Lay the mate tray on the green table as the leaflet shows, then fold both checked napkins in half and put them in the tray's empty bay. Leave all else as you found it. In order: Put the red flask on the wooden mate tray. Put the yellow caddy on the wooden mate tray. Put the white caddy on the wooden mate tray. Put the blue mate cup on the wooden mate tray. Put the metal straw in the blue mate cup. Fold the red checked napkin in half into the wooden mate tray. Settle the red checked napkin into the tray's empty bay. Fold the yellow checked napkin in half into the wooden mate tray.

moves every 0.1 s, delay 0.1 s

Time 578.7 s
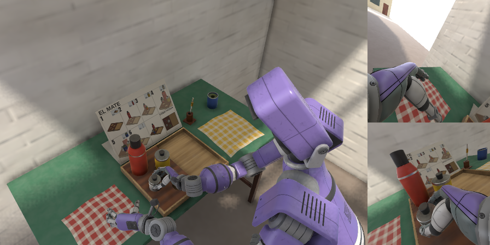C543 R473767438419559497496500600057t514511624i521582625m504583625r487580621e580746445 L448743390469550581593500536095t515508624i521398626m504398626r488398622e533729302

Rt501485500i500514500m500516500r500515500
Rt500486500i500512501m500514500r500515500
Rr500510500
Ri500505500
hold
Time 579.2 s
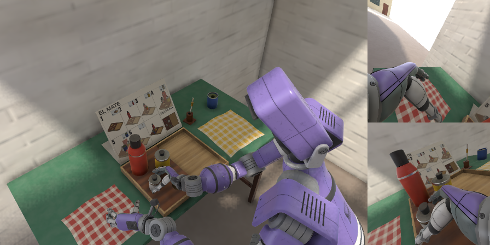C543 R473767438419559497496500600095t515491624i521601626m504602626r487602622e580746445 L448743390469550581593500536095t515508624i521398626m504398626r488398622e533729302

hold
R502498500
R506494500
R509489500
R511484500e505500507
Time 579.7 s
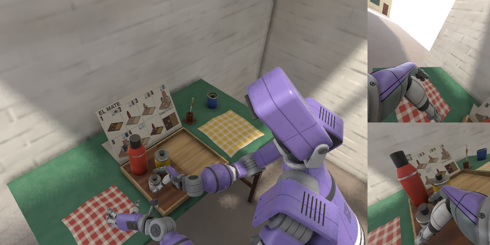C543 R475765438420559497496501600096t515491624i521601626m504603626r487603622e582747446 L448743390469550581593500536095t515508624i521398626m504398626r488398622e533729302

R515479501e506501509
R520472501e508502509
R524465503500501499500e508501509
R525459505500501498500e504499509
R525458512501500497500e501497513
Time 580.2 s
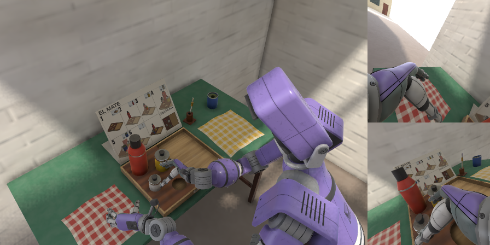C543 R485750439420560497497501600096t515491624i521601626m504603626r487603622e585747451 L448743390469550581593500536095t515508624i521398626m504398626r488398622e533728302

R523459522501499495500e500494519
R521466532500498493500e501491524
R519473540500497492500e504489529
R517481546501497492500e509489532
R516487549501498493500e513489532
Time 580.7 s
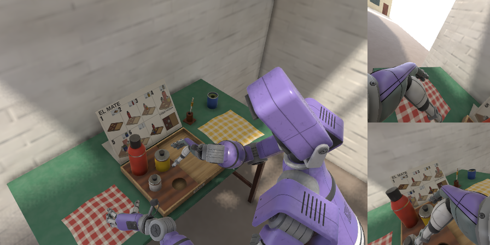C543 R497733454427568495494500600096t515491624i521601626m504603626r487603622e588743464 L448743390469550581593500536095t515508624i521398626m504398626r488398622e533729302

R515491551501499494500e517488531
R515494551501499494500e520488529
R515496550501499495500e523489527
R516499551500500496500e525489525
R516500552500501497500e527489522
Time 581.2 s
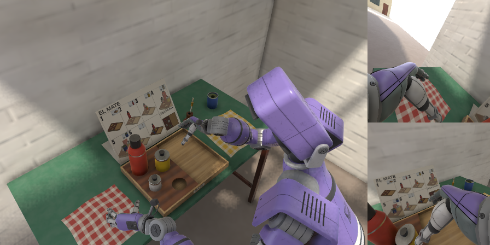C543 R506729482435576494491500600096t515491624i521601626m504603626r487603622e599737480 L448743390469550581593500536095t515508624i521398626m504398626r488398622e533729302

R516501550500501497500e526488519
R516502550501501498500e526489517
R517503551501502499500e527489515
R518504550500503499500e526490513
R519504550500504500500e524490510
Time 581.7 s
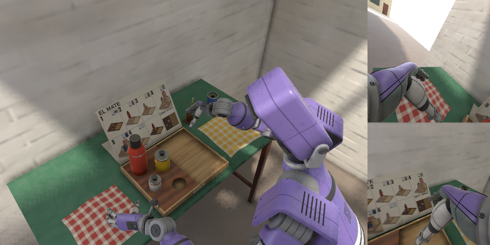C543 R514730509438578496493500600096t515491624i521601626m504603626r487603622e613730489 L448743390469550581593500536095t515508624i521398626m504398626r488398622e533728302

R520506549500504500500e523491508
R520506548501504501500e521492506
R521507548501505502500e519493504
R522507546500506502500e516494503
R523507546500507503500e514495502
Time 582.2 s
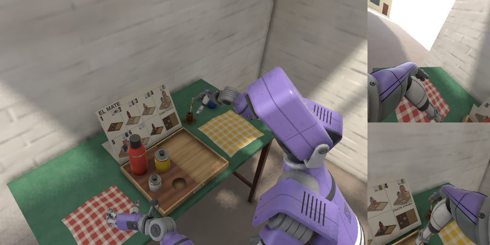C543 R525734536437577501501500600096t515491624i521601626m504603626r487603622e624726492 L448743390469550581593500536095t515508624i521398626m504398626r488398622e533728302

R524509546501507503500
R525509545501507504500
R526510544501508505500
R528511542501509505500
R530512542501511506500
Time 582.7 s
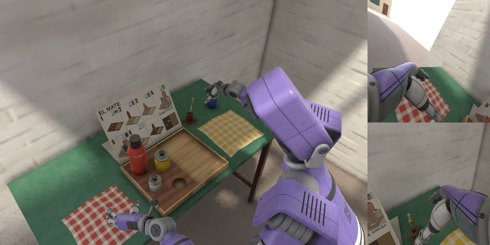C543 R538738561432572509514500599096t515491624i521601626m504603626r487603622e630725492 L448743390469550581593500536095t515508624i521398626m504398626r488398622e533728302

R532513539502512506500e506504496
R534515537503512507500e506505495
R534516533503512508500
R534517526503513508500
R530518519502512506500
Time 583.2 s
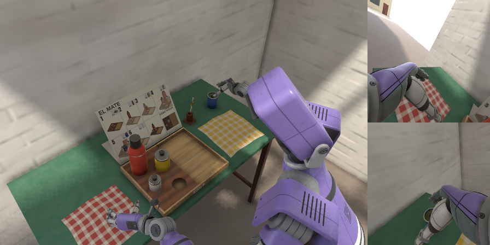C543 R556745581427562527534500594096t515491624i521601626m504603626r487603622e632729488 L448743390469550581593500536095t515508624i521398626m504398626r488398622e533728302

R520515511502509504500
R511510505502505502500
R504506502501502501500
hold
hold
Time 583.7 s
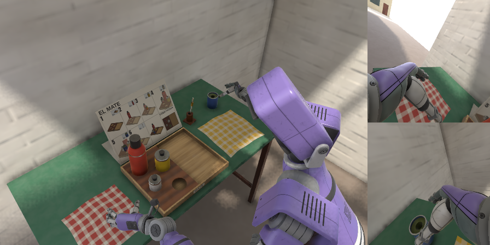C543 R564751586427557536544500590096t515491624i521601626m504603626r487603622e632732485 L448743390469550581593500536095t515508624i521398626m504398626r488398622e533728302

hold
R495506502
R490513505
R484523508
R479530510
